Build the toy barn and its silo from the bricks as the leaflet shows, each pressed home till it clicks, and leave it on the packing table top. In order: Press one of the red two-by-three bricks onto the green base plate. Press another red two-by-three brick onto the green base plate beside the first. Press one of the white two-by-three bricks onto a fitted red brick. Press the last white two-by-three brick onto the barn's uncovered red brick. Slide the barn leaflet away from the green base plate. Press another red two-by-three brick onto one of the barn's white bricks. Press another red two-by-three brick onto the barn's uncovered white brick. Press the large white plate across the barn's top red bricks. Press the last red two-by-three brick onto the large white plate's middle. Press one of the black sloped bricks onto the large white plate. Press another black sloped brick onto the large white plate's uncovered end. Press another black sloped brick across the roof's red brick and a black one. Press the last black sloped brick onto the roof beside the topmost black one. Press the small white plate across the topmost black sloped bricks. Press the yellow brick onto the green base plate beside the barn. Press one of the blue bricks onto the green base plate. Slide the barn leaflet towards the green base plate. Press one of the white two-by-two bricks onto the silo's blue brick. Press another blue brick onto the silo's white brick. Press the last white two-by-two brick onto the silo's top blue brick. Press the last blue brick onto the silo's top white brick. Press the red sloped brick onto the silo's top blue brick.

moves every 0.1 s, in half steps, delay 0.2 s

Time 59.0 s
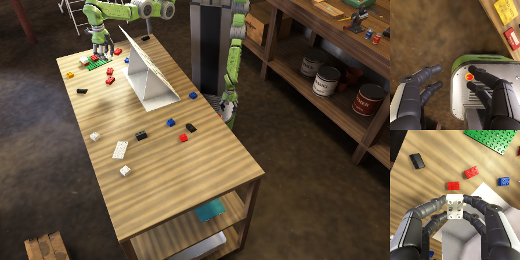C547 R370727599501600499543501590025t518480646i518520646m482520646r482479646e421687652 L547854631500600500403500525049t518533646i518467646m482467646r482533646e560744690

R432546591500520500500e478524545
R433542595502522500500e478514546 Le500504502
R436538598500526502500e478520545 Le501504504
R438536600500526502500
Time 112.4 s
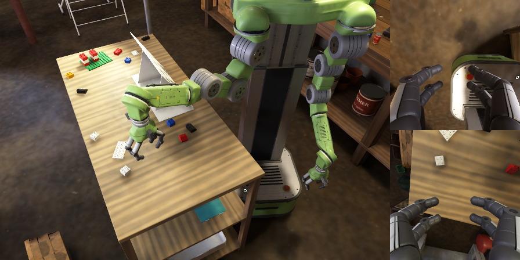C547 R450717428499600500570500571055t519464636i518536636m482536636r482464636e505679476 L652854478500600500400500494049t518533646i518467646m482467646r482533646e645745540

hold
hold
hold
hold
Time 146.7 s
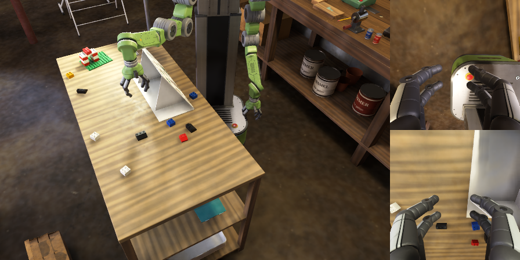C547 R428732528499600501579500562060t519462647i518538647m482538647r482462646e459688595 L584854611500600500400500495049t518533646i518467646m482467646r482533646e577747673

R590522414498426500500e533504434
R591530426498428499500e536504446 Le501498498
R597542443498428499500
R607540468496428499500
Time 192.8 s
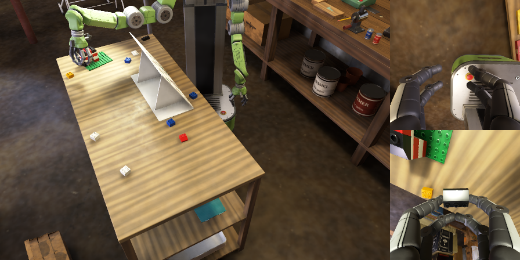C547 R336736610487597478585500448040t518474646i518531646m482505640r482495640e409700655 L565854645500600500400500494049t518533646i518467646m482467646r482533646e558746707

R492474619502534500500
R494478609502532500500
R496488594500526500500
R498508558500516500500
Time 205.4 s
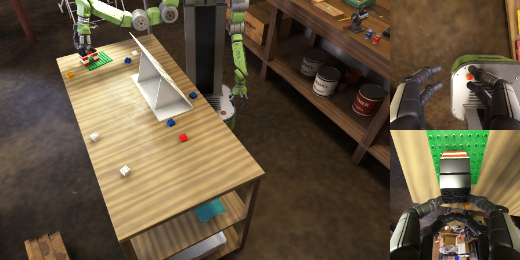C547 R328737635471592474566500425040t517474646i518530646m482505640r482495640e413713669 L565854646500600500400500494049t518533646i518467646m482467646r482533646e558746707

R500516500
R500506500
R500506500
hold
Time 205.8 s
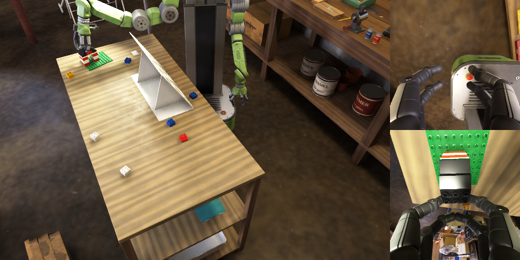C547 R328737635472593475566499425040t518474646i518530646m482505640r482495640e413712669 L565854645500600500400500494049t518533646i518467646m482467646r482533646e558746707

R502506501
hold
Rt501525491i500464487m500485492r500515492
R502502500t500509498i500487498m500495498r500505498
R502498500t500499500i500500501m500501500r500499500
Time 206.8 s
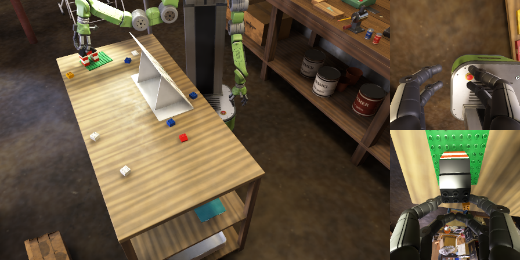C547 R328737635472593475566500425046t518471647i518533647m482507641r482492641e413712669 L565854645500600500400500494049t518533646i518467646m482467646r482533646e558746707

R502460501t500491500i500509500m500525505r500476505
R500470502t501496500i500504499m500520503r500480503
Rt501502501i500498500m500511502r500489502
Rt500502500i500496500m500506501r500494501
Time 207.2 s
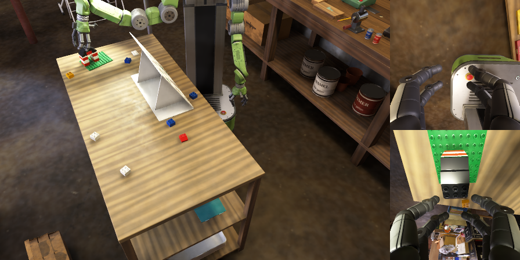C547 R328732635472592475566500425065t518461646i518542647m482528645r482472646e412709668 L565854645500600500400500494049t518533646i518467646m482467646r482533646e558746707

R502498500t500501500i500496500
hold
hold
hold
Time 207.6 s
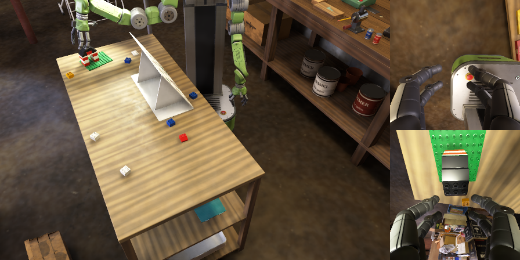C547 R328731635472593475566500425059t518463647i518538647m482536647r482464647e412709668 L565854645500600500400500494049t518533646i518467646m482467646r482533646e558746707

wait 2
Rt500498501i500501501m500502501r500497501
Rt500489502i500510502m500511502r500489502
R504498501t500478502i500523502m500524502r500476502
Rt500472501i500531500m500532500r500469500
Rt500477499i500527498m500527498r500473498
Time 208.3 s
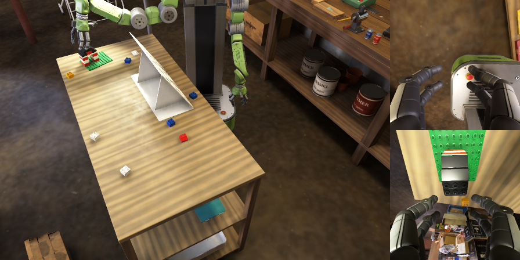C547 R328731635472593475566500425089t518447649i518552649m482552649r482448650e412709668 L565854645500600500400500494049t518533646i518467646m482467646r482533646e558746707

Rt500486498r500484497
Rt500491497
hold
Rt500498499
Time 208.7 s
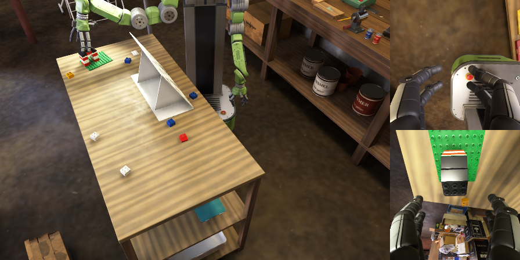C547 R329731635472593475566500425126t518427647i518574647m482573647r482426647e412709668 L565854645500600500400500494049t518533646i518467646m482467646r482533646e558746707

hold
R518502508504492499500t500510501i500495500m500495500r500506500
R550508521508482500500t500513501i500489500m500489500r500511500
R582514531513470501500t500512500i500489500m500489500r500511500
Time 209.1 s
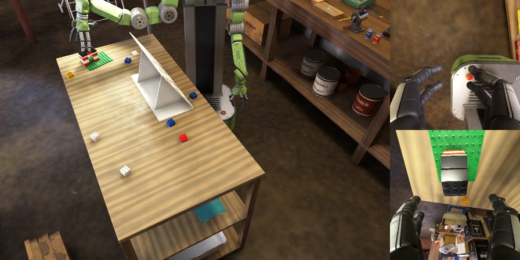C547 R330732635473593475568500427126t518428647i518573647m482572647r482427647e413709669 L565854645500600500400500494049t518533646i518467646m482467646r482533646e558746707

R605520540519462502500t500508499i500490499m500490499r500511499
R614522544520456499500t500505499i500490499m500490499r500511499
R618524543520452497500t500504500i500489500m500490500r500511500
R616526544520450497500t500505500i500488500m500489500r500512500e591508525
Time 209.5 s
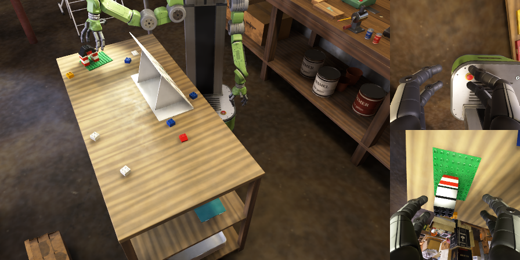C547 R354736644478596480587510452098t518442646i518556646m482556647r482445646e430714673 L565854645500600500400500494049t518533646i518467646m482467646r482533646e558746707

R614528546521448495500t500506500i500488498m500488498r500513496e588514524
R612532545521442495500t500508500i500488494m500489495r500512493e584512523
R609534543523434492500t500508500i500487488m500488489r500513487e586504524
R601538541522430490500t500509499i500487486m500487486r500512488e577498520
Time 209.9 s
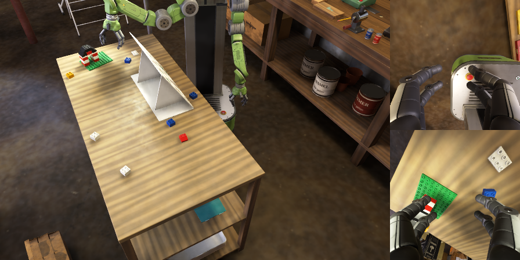C547 R376742653485598487598513487078t518449647i518543644m482544645r482459643e450717679 L565854645500600500400500494049t518533646i518467646m482467646r482533646e558746707

R585540537519426487500t500509495i500490490m500489489r500504493e562494518 Le500500498
R567542529518434487500t500509491i500497495m500496494r500503496e547500513
R548540521514448488500t500509487i500498498m500498498r500502498e533502510
R528530514508466492500t500511491i500498499m500498499r500500499
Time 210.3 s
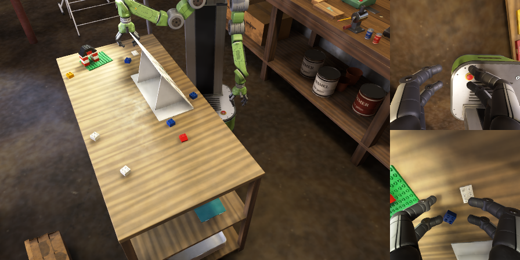C547 R395750661496600496592505539053t518461642i518530631m482530631r482468632e465718683 L565854645500600500400500494049t518533646i518467646m482467646r482533646e558746707

R512514507t500509499i500491497m500491497r500507497
Rt500496504i500500501m500499500r500501500
Rt500497499i500502500
Rt500501494i500504501
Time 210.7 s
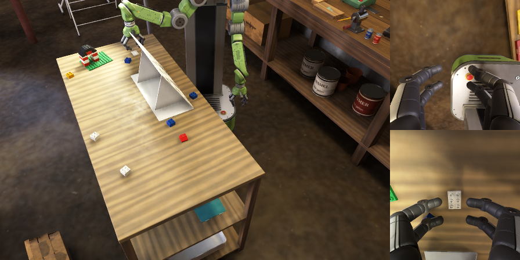C547 R398754663500600500585500552039t518470636i518525629m482525629r482473630e468718684 L565854645500600500400500494049t518533646i518467646m482467646r482533646e558746707

Rt500504494i500501500m500501500r500501500
R500500500t500506497i500490496m500491496r500510496
R500502500t500499500i500501500m500501500r500499500
Rt500501500r500497501
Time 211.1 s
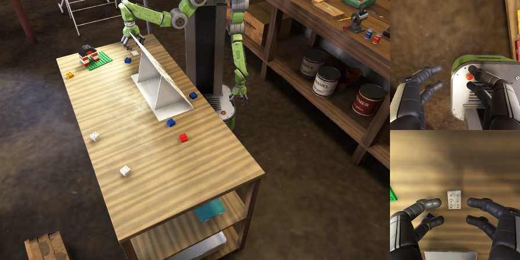C547 R398754663500600500585500552040t518471631i518527630m482526630r482474630e467718684 L565854645500600500400500494049t518533646i518467646m482467646r482533646e558746707

Rt500499500
hold
hold
R498520500500498500500
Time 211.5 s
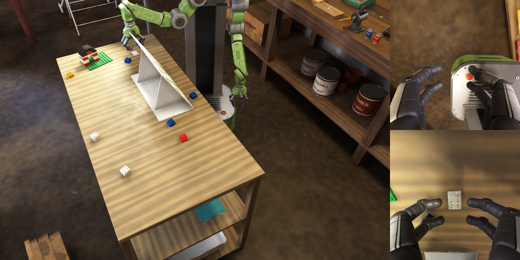C547 R398754663500600500585500552042t518471631i518529630m482529630r482471631e467718684 L565854645500600500400500494049t518533646i518467646m482467646r482533646e558746707

R498540500
R498550500
R500548500
R500530500
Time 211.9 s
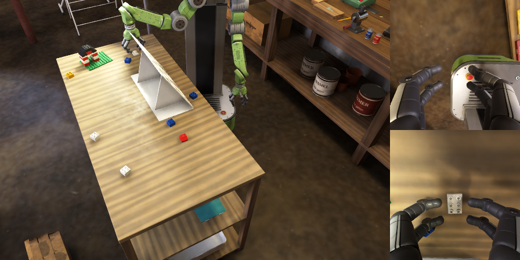C547 R398763663500600500585500553042t518471631i518529630m482529630r482471631e468724684 L565854645500600500400500494049t518533646i518467646m482467646r482533646e558746707

hold
hold
Rt500504500i500498500m500498500r500503500
R500502500t500507500i500495500m500495500r500505500
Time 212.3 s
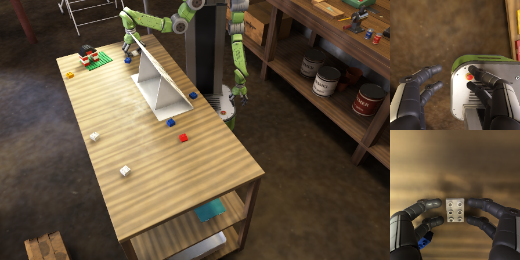C547 R398765663500600500585500553042t518471631i518529630m482529630r482471630e468727684 L565854645500600500400500494049t518533646i518467646m482467646r482533646e558746707

Rt500506500
Ri500495500m500495500r500505500
Ri500496500m500496500r500505500
Rt500501500i500496500m500496500
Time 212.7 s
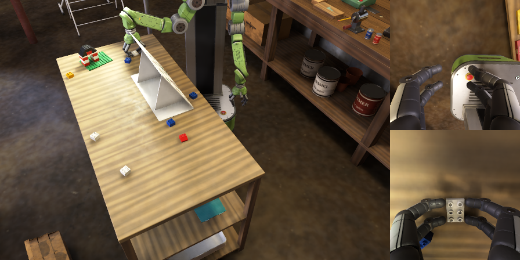C547 R398766663500600500585500553031t518477630i518524630m482524630r482477630e468727684 L565854645500600500400500494049t518533646i518467646m482467646r482533646e558746707

Rt500502500i500496500m500496500r500501500
Rt500498500i500500501m500500501
R502496500t500501499i500496499m500496499r500505499
R502490500t500504498i500493497m500492497r500509497
R500484500t500506497i500490495m500490495r500511495
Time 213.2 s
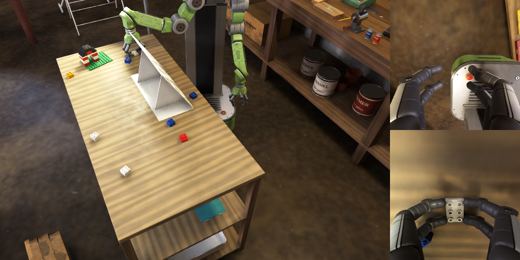C547 R398765663500600500585500553029t518477631i518522631m482522631r482477630e468726684 L565854645500600500400500494049t518533646i518467646m482467646r482533646e558746707

R499482502t500503499i500494498m500493497r500507497
R496472501i500493497r500508496
R483462498t500504498m500492496r500509496
R447462492500496500500i500492496m500491496r500510495
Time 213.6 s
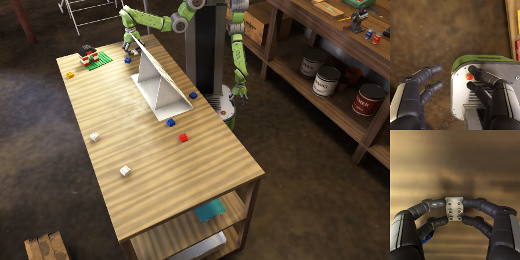C547 R398762663500600500585500553026t518478630i518520630m482521630r482479630e467723683 L565854645500600500400500494049t518533646i518467646m482467646r482533646e558746707

R410464487500492500500
R393464483500492500500
R390462480500492500500
R393452475499492502500
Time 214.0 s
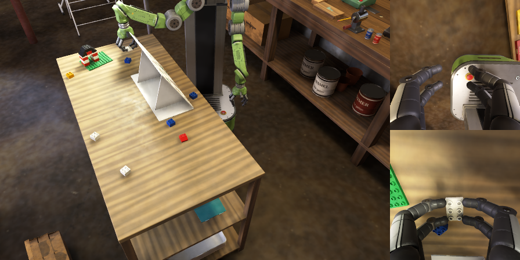C547 R381753660501600500583499556026t518478630i518520630m482521630r482479630e450716679 L565854645500600500400500494049t518533646i518467646m482467646r482533646e558746707

R398442471499492502500
R404436468499492502500
R408432463499492504500
R409434456499492504500e412434468 Le500502500
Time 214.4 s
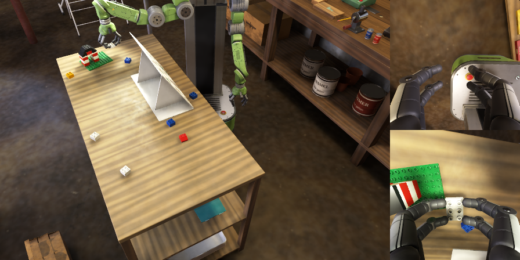C547 R361744655502600500579499561026t518478630i518520630m482521630r482479630e427705673 L565854645500600500400500494049t518533646i518467646m482467646r482533646e558746707

R410442452499492502500e416426467 Le498502500
R419466448499492502500e426446467
R434492448499494504500e440474467
R461516466e466506479 Le500500502
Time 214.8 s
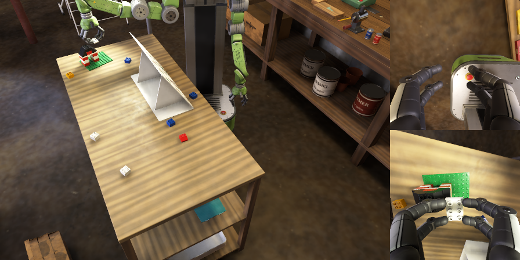C547 R341731645502600500576499565026t518478630i518520630m482521630r482479630e409690666 L565854645500600500400500494049t518533646i518467646m482467646r482533646e558747708

R486526487e492524492
R500520498e502520500
Re502510500
hold
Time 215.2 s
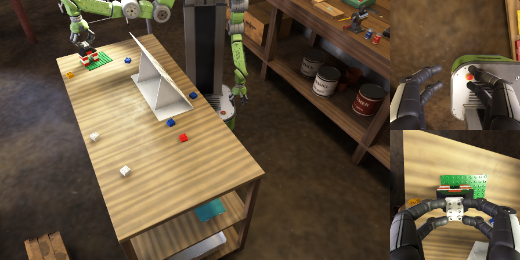C547 R334735639501600500574500567026t518478630i518520630m482521630r482479630e404692663 L565854645500600500400500494049t518533646i518467646m482467646r482533646e558747708

hold
R502502501t500506497i500490495m500489495r500512494
R505502503500502500500t500511494i500483490m500482490r500519489
R505502503t500512493i500481489m500480489r500521488
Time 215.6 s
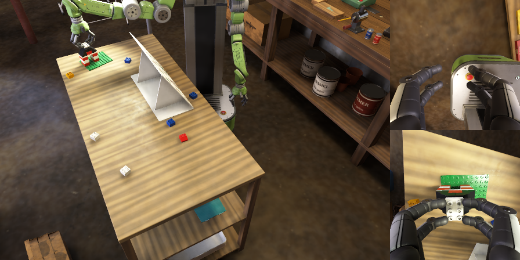C547 R334735639500600500574500567026t518478630i518520630m482521630r482479630e405692663 L565854645500600500400500494049t518533646i518467646m482467646r482533646e558747708

hold
R500502502
R500504502
R502508501
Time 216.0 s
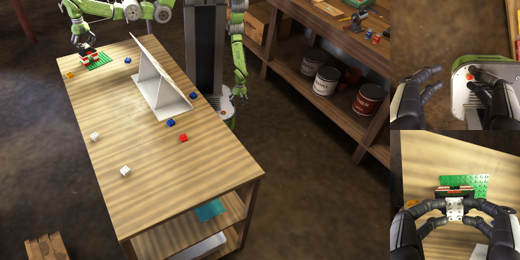C547 R334736639500600500575500566025t518479630i518520630m482521630r482479630e405693663 L565854645500600500400500494049t518533646i518467646m482467646r482533646e558747708

R502512501
R502518501
R502524501
R502530501
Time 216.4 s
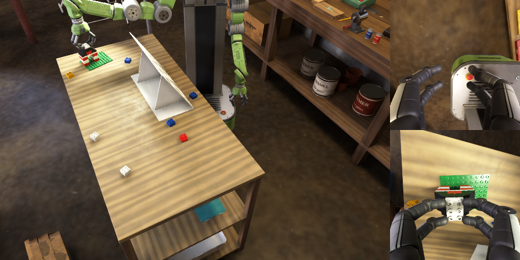C547 R334737639499600499575501566026t518479630i518520629m482521630r482479630e405694663 L565854645500600500400500494049t518533646i518467646m482467646r482533646e558747708

R502534501
R502532501
R502530501
R502518500
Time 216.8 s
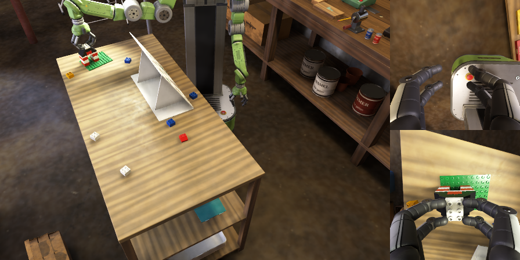C547 R334738640499600499575502566026t518478629i518520629m482521629r482479629e405695663 L565854646500600500400500494049t518533646i518467646m482467646r482533646e558747708

R502508500
R502506500
hold
hold
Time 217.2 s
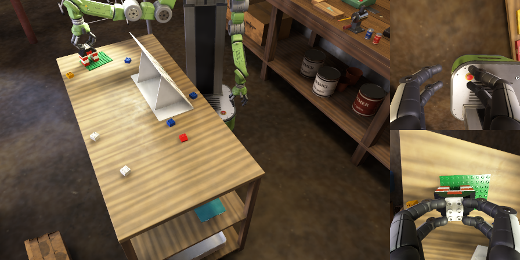C547 R334738640500600499575501566026t518478629i518520629m482521629r482479630e405694663 L565854645500600500400500494049t518533646i518467646m482467646r482533646e558747708

R502502501t500506497i500489495m500489495r500512495
R502500501t500500499i500499500m500499500r500501500
Rt500499500i500501500m500501500r500499500
Rt500498500i500502500m500502500r500498500
Rt500497500i500503500m500503500r500497500
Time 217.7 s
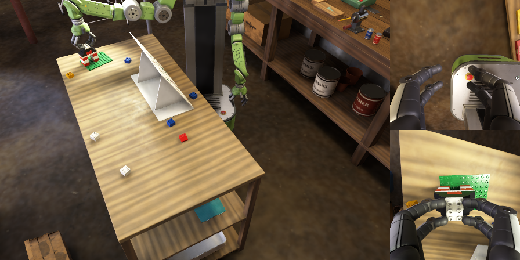C547 R334738640500600500575500566026t518478629i518520629m482520630r482479630e405694663 L565854645500600500400500494049t518533646i518467646m482467646r482533646e558747708

R502496501t500497500i500504500m500504500r500497500
R502476501t500495501i500506501m500506501r500494501
R502460501i500506501m500506501
R502470501t500497501
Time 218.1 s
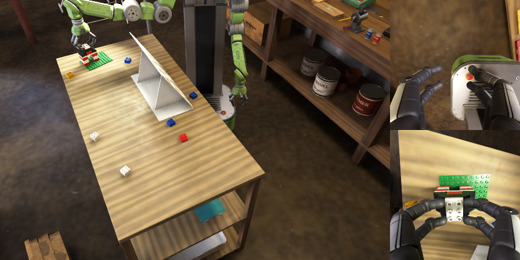C547 R334736640500600500575500566034t518474629i518524630m482525630r482475630e405693663 L565854645500600500400500494049t518533646i518467646m482467646r482533646e558747708

hold
R502498500
hold
hold
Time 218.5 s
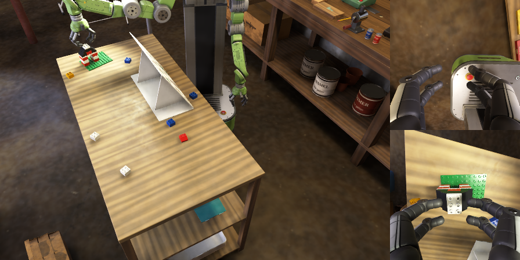C547 R334732640500600500575500566041t518471630i518528630m482529630r482472631e405690663 L565854645500600500400500494049t518533646i518467646m482467646r482533646e558747708

hold
R503498503
R503496503
hold
R502498501
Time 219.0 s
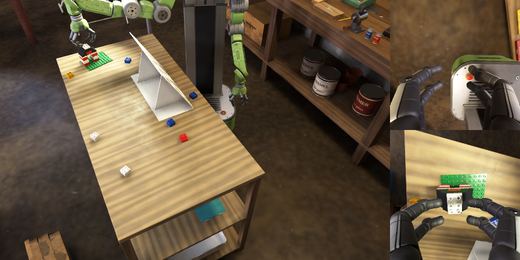C547 R334732640500600500575500566041t518471630i518528630m482529630r482471631e405690663 L565854645500600500400500494049t518533646i518467646m482467646r482533646e558747708

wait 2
Rt500498502i500502502m500502502r500498502
Rt500489510i500512510m500512510r500488510
Rt500478515i500528516m500528516r500472516
Rt500462513i500534514m500534514r500466514
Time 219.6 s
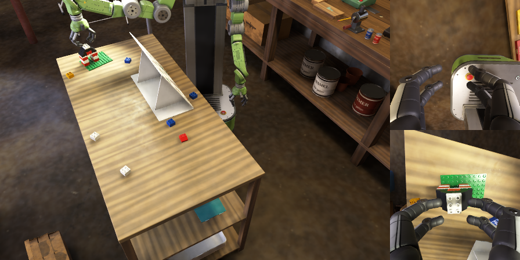C547 R334732640500600500575500566048t518468634i518532634m482532634r482468634e405690663 L565854645500600500400500494049t518533646i518467646m482467646r482533646e558747708

Rt500471507i500529507m500528507r500471507
Rt500480501i500519501m500519501r500480501
Rt500491499i500510499m500510499r500490499
hold
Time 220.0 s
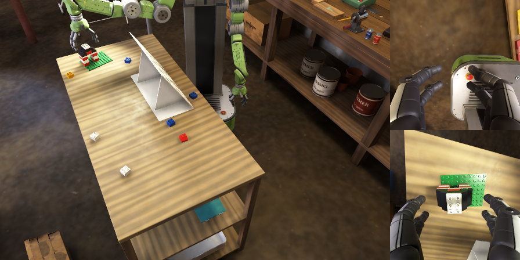C547 R334732640500600500575500566125t519430647i518571647m482571647r482428647e405690663 L565854645500600500400500494049t518533646i518467646m482467646r482533646e558747708

hold
hold
R496480491498484500500t500509500i500494500m500495500r500506500
R489466480499466502500t500512500i500489500m500489500r500511500
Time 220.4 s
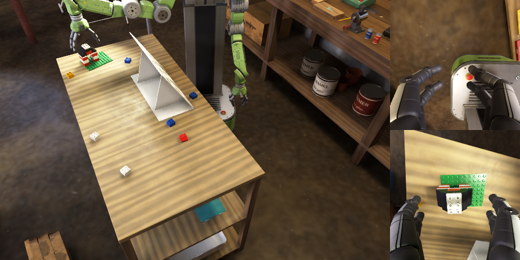C547 R334732640500600500575500566126t519426647i518574647m482574647r482426647e405690663 L565854645500600500400500494049t518533646i518467646m482467646r482533646e558747708

R481474465499446504500t500511500i500488500m500488500r500511500
R476494454499430506500t500508499i500489499m500489499r500510499
R472502451498422509500t500506500i500489500m500489500r500511500
R471502449498420509500t500505500i500488500m500489500r500511500e477500475 Le500498500
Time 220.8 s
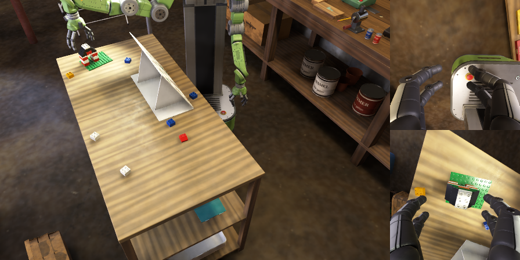C547 R330728632498600499544502590105t519439647i518560647m482561647r482439647e401684659 L565854645500600500400500494049t518533646i518467646m482467646r482533646e558747708

R473504449500420508500t500505500i500487500m500488500r500512500
R472506451500422510500t500506500i500488500m500489500r500511500e479498474 Le500498500
R472508453500422510500t500507500i500488500m500488500r500511500e481498474
R474514453502422510500t500508500i500488500m500488500r500512500e482496476 Le500500502
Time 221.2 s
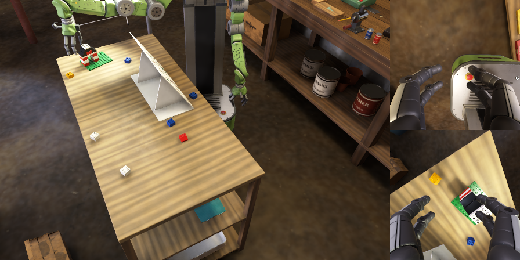C547 R323729621494600497486502599083t519446647i518546647m482547647r482452647e396683653 L565854645500600500400500494049t518533646i518467646m482467646r482533646e558747708

R474528453503424512500t500509500i500488500m500488500r500512500e484492475
R475542455503430512500t500509500i500495500m500490500r500511500e486498477
R482558469502452508500t500509500i500495500m500495500r500505500 Le501496498
R492570485499476504500t500511500i500497500m500496500r500504500
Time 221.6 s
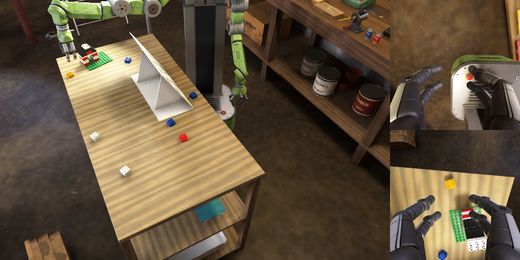C547 R317736611490599495435497576060t519457647i518533647m482534647r482466647e393681648 L565854645500600500400500494049t518533646i518467646m482467646r482533646e558747708

R499570496499490502500t500501500i500498500
R502564501t500507498i500486497m500486497r500514497
R502536501t500503500i500499500m500499500r500501500
R502512501t500505500m500502500
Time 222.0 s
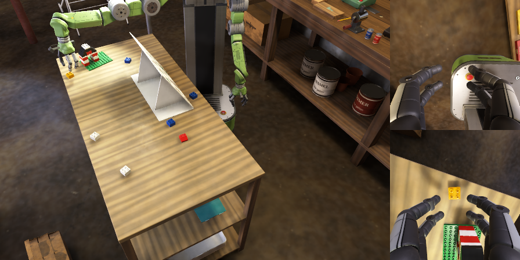C547 R316750608489599494426496568048t519464647i518529646m482528646r482471646e392686647 L565854645500600500400500494049t518533646i518467646m482467646r482533646e558746707

Rt500503500
Rt500502500
Rr500499500
hold
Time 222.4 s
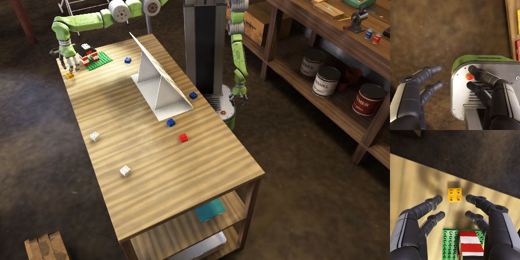C547 R316752608489599494427496568044t519470646i518529647m482529646r482470647e392687647 L565854645500600500400500494049t518533646i518467646m482467646r482533646e558746707

R501506504
R501522504
R503530503
R503532503
R503526503
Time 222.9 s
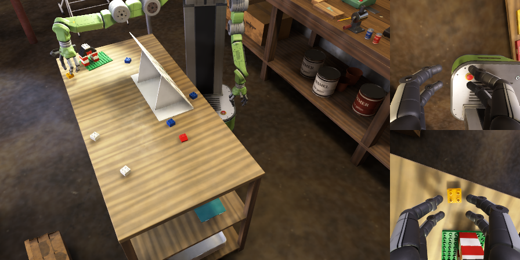C547 R316756609489599494427496568044t519470647i518530647m482530646r482470647e392689647 L565854645500600500400500494049t518533646i518467646m482467646r482533646e558746707

hold
hold
hold
hold
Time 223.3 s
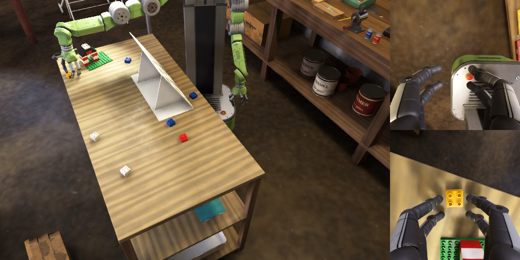C547 R316760609489599494427496568044t519470647i518530647m482530646r482470647e392690647 L565854645500600500400500494049t518533646i518467646m482467646r482533646e558746707

Rt500505500i500494500m500495500r500506500
Rt500511500i500489500m500489500r500511500
Rt500512500i500488500m500488500r500512500
R500498502t500511500i500489500m500489500r500511500
Rt500506497i500489496m500492497r500509496
Rt500516492i500473488m500479490r500522489
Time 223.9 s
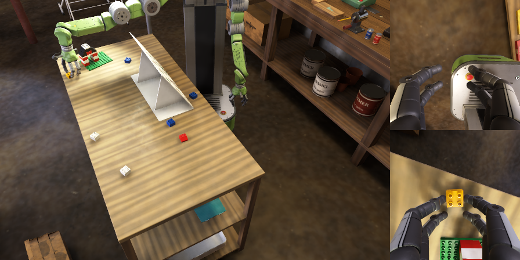C547 R316760609489599494427496568028t519479648i518522648m482518646r482482647e392690647 L565854645500600500400500494049t518533646i518467646m482467646r482533646e558746707

Rt500526486i500460477m500469481r500532480
R504492501500502502500t500528486r500526484
R512468499500508500500t500531485i500459477m500477486r500523487
R526448498500516498500m500477487
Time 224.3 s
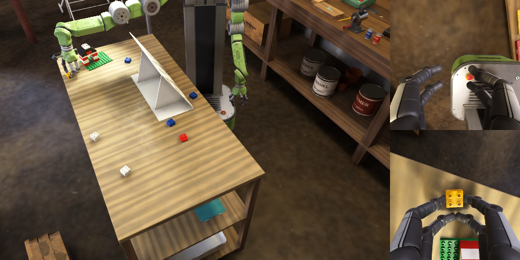C547 R316760609489599494427495568025t519479646i518520646m482506640r482496640e392690647 L565854645500600500400500494049t518533646i518467646m482467646r482533646e558746707

R553456491500540498500t500530486
R581480486499562496500
R593494485501572494500
R592496490501574494500
